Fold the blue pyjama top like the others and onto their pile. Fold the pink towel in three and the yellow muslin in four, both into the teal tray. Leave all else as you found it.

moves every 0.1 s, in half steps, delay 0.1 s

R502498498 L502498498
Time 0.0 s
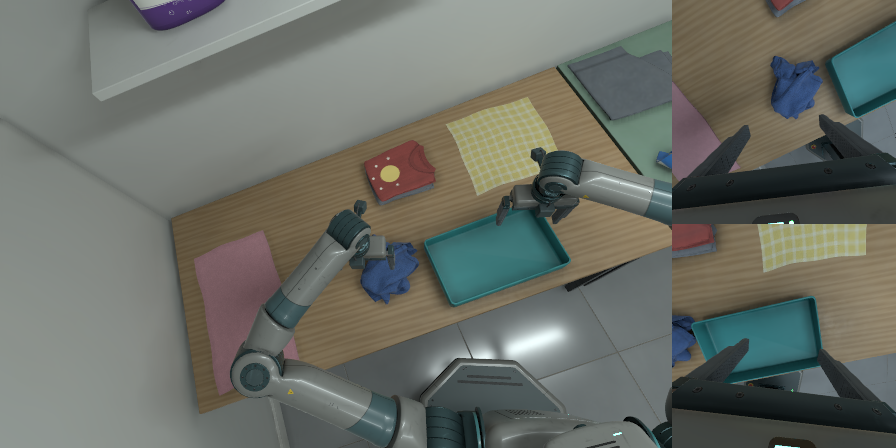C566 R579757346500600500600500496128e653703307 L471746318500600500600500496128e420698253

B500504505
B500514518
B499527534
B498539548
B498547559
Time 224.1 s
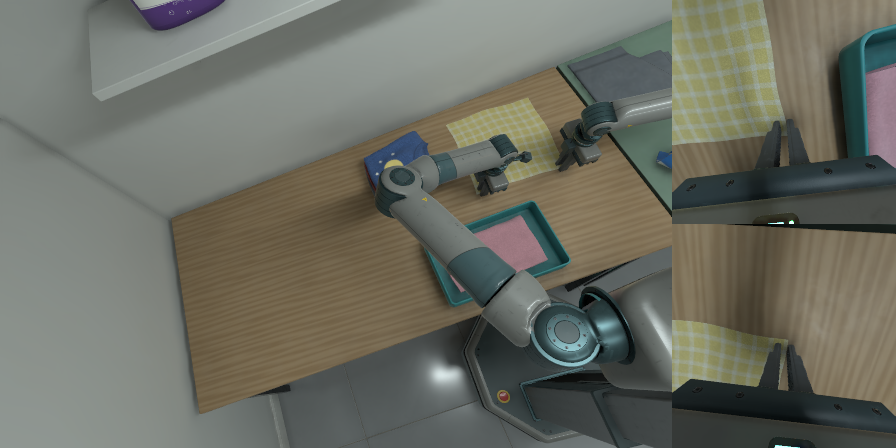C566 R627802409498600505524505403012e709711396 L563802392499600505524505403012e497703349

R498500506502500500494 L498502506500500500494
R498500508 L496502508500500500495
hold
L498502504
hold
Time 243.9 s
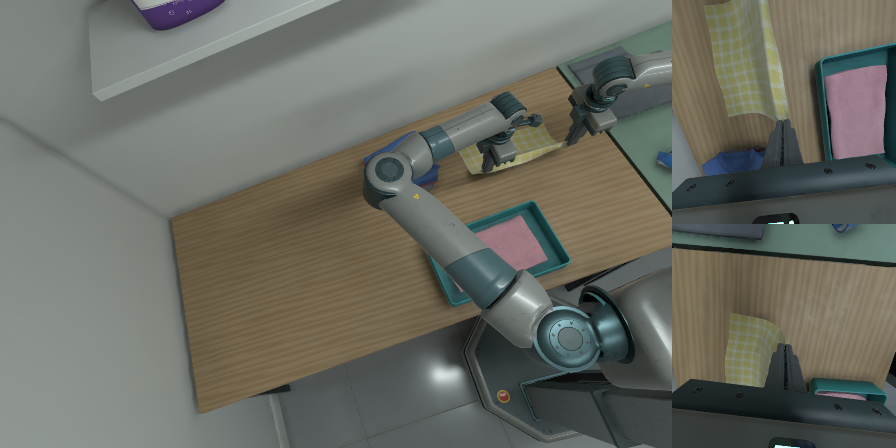C566 R623764410500600500525500403002e707691398 L561760391501600500527500404001e491679343

R507418478500496500500 L505414474e498448486
R507422476500496500500 L507416472500498502500
R507424474500496498500 L507420470498498502500
R507426474500496498500 L507424470
R509428472500496498500 L507426470498498500500
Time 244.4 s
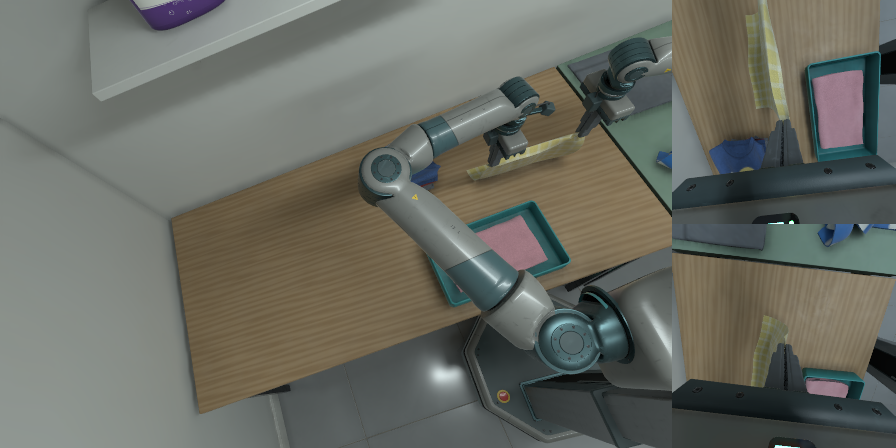C566 R624749406500600501528501404002e708682397 L562743386500600500529500404001e491669340

R509428470500496500500e506456492 L507428470500496500500
R509434470500496500500 L509434468
R507452478 L507452476
R504472486
hold
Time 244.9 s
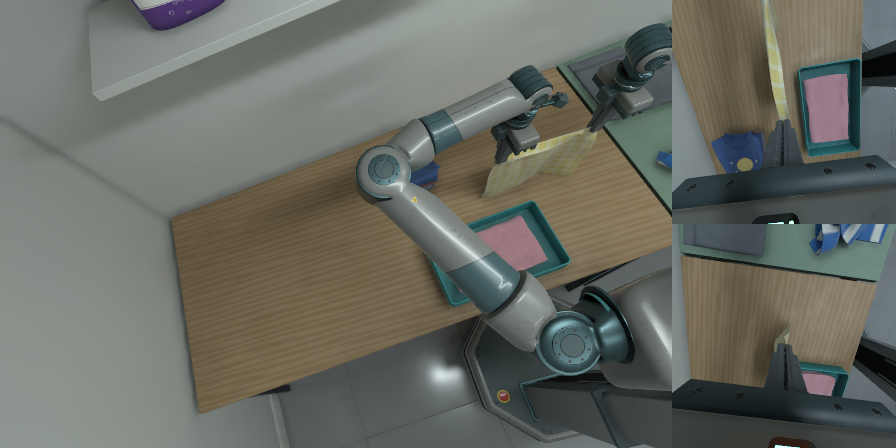C566 R625738401500600501530501405002e710675395 L564732381500600501530501405001e490662338

L500496498
hold
hold
hold
hold
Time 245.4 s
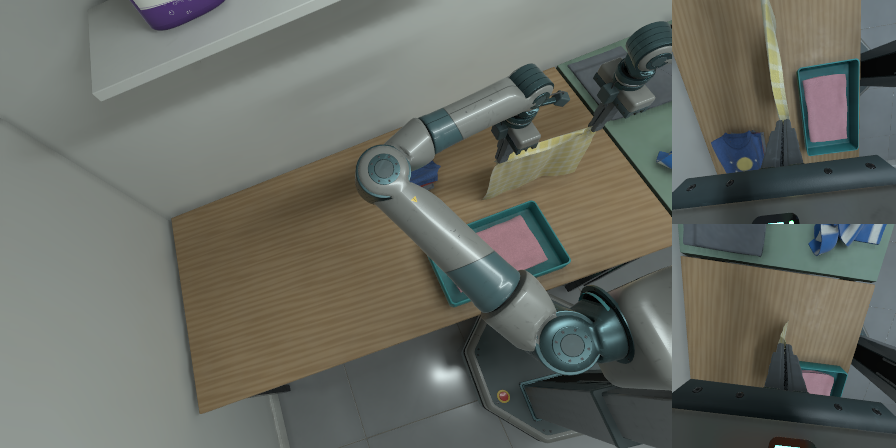C566 R625737401500600501530500405002e710675395 L564732381500600500531500405001e490662338

hold
R502500498 L498498498
hold
hold
R502498496 L500498496
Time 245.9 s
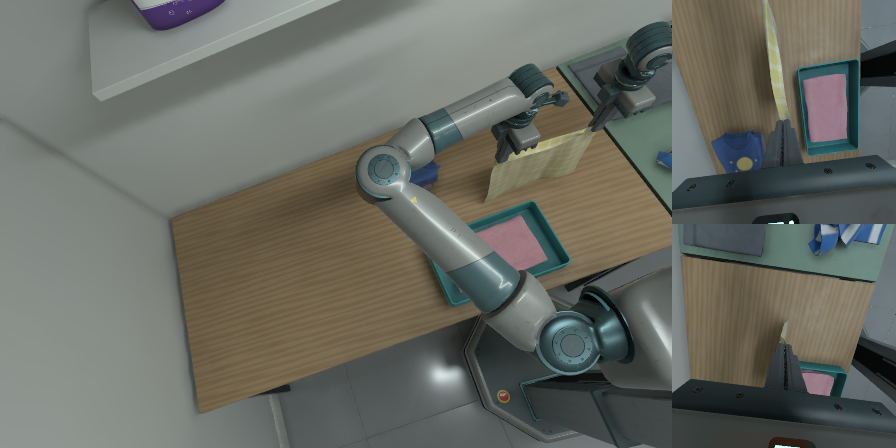C566 R625737401500600501530500405002e710675395 L563732381500600500531500405001e490662337

hold
hold
hold
hold
hold
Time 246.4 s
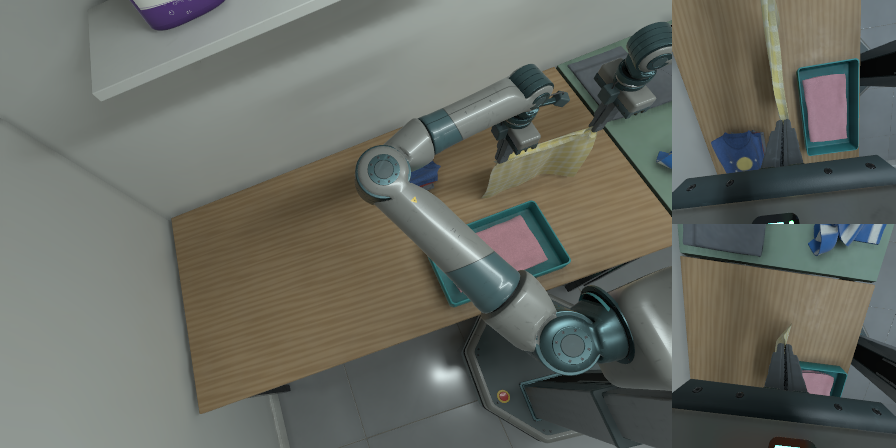C566 R625737401500600501530500405002e710675395 L563732381500600500531500405001e490662337

hold
hold
hold
hold
hold
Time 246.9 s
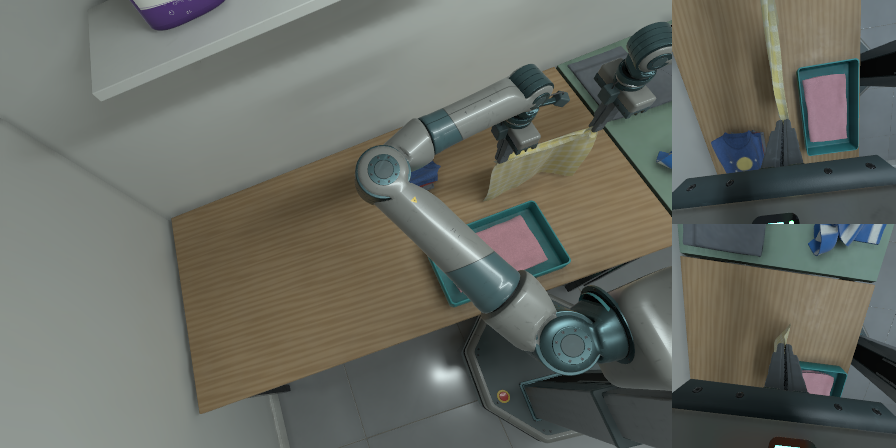C566 R625737401500600501530500405002e710675395 L563732381500600500531500405001e490662337

hold
hold
hold
hold
hold
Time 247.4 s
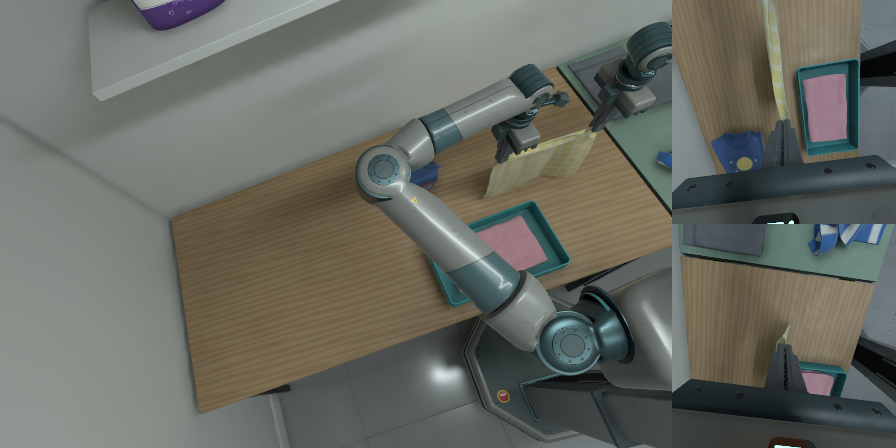C566 R625737401500600501530500405002e710675395 L563732381500600500531500405001e490662337

hold
hold
hold
hold
hold
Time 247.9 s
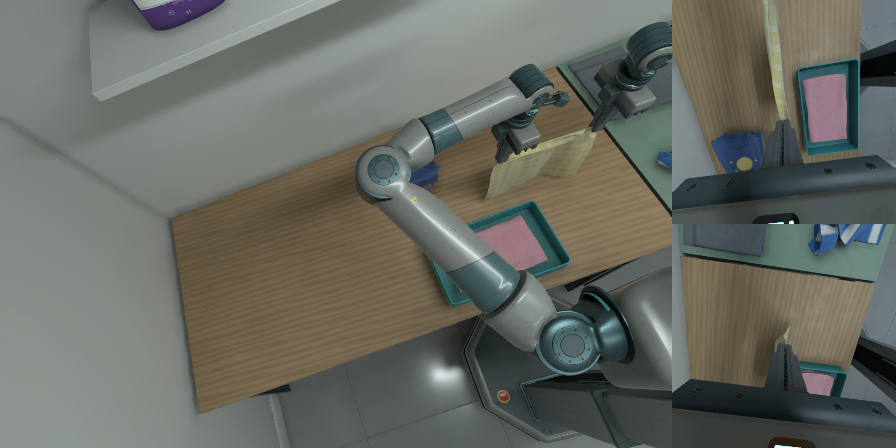C566 R625737401500600501530500405002e710675395 L563732381500600500531500405001e490662337

hold
hold
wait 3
R498502508 L496502506
R495506518 L494506516
R493514528 L489512526
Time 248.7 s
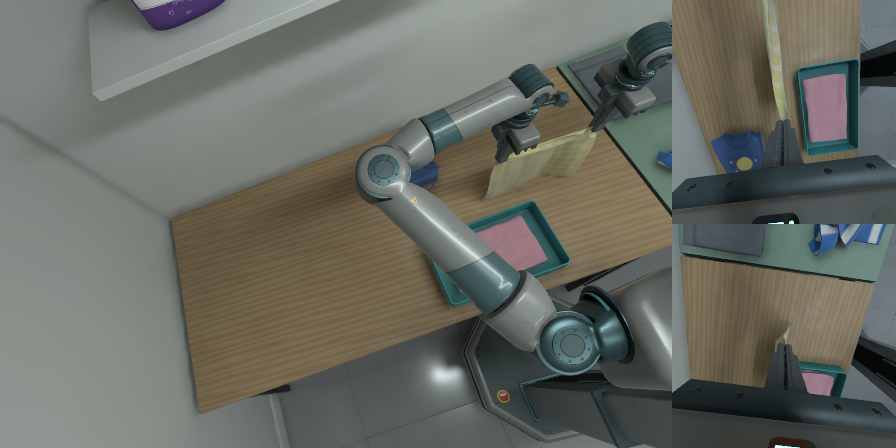C566 R625738401500600501530501405002e709675395 L563732382500600500530500405001e490663338

R491520534 L487520534
R489528540 L485528540e508518514
R487536548 L483538546
R484546554 L483548552
R482556560 L480556557
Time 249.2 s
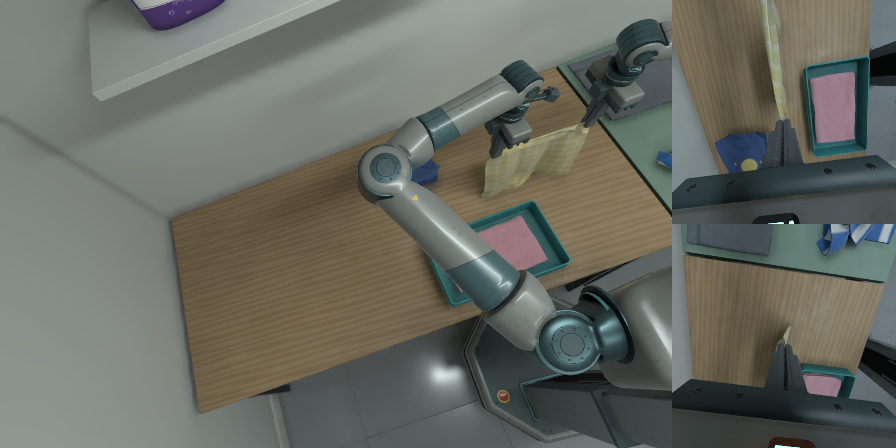C566 R623743409500600500530500405002e706679397 L561737389500600500531500405001e491667340

R480564563 L478564563
R480570567 L476570567
R478574569 L476574569
R478576571 L476576569e523546531
R480576569 L476576567
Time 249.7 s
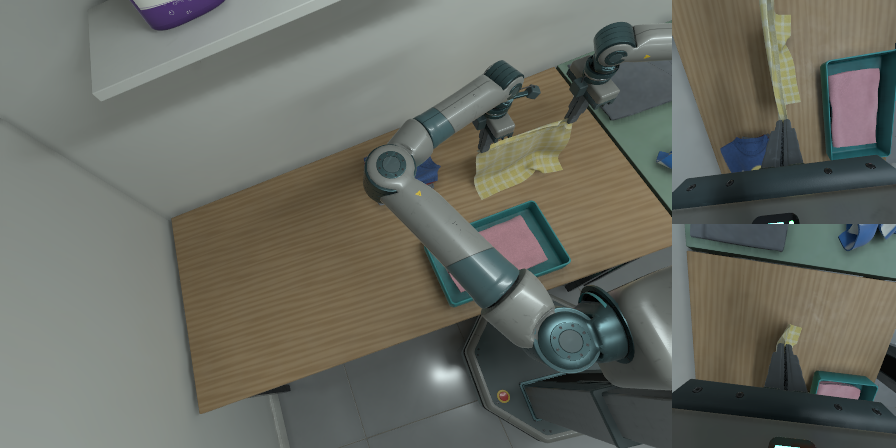C566 R619756422500600500530500405002e700688399 L556751403501600499531499405001e494676346

R482572566 L476572565
R482566562 L478568559
R484562556 L480562553
R485556550 L483556548
R489552546 L485552544
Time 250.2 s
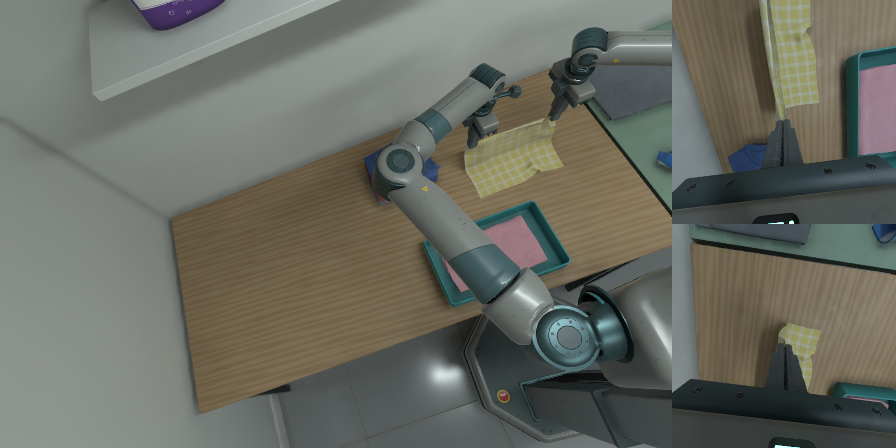C566 R615770435500600500530500405002e692696401 L552765415501600499531499405001e499685350

R489548542 L485548540
R491542536 L487542536
R493530524 L491528524
L496516512
hold
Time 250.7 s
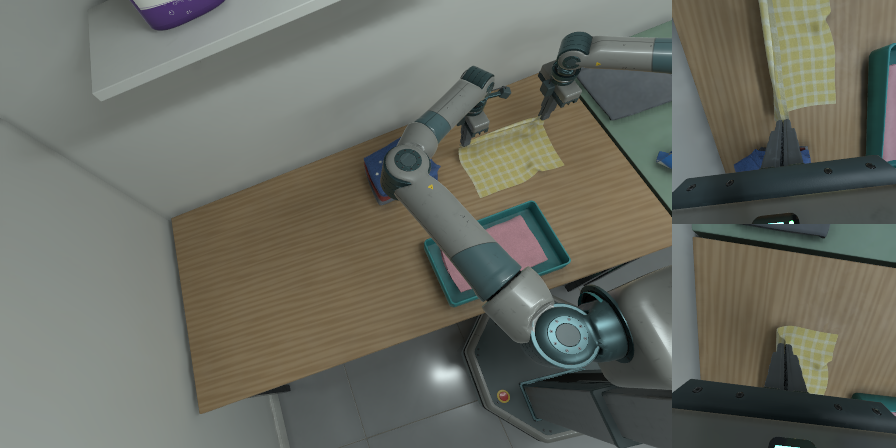C566 R613779443500600500530500405002e686700401 L550773422500600500531500405001e502690353

hold
hold
hold
hold
hold
R508498484502500500500 L509500480502500502500e496494496
